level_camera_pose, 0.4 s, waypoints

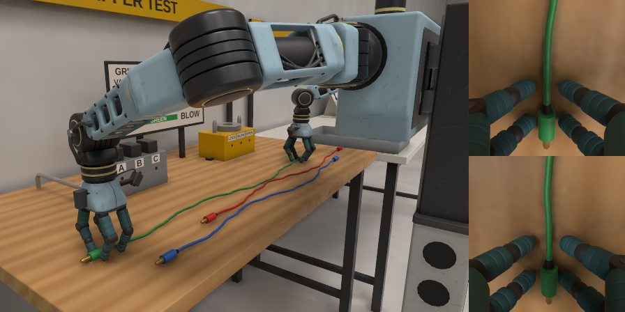R 241 326 1261, -1 100 0, -81 0 58, 21, tips 19 -18 131, 19 19 131, -19 18 131, -19 -19 131. L -240 327 597, 0 100 0, 81 0 -58, 20, tips 19 18 131, 19 -18 131, -19 -18 131, -19 19 131. Base. Camera 342, 0 25 97, 100 0 0
R560582565499600500419500558021t500500500i500500500m500500500r500500500 L440582399500600500581500442020t500500500i500500500m500500500r500500500 B500500500

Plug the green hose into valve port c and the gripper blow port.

R560581565499600500419500558008t500508500i500494500m500493500r500506500 L440582399500600500581500442006t500492500i500508500m500508500r500494500
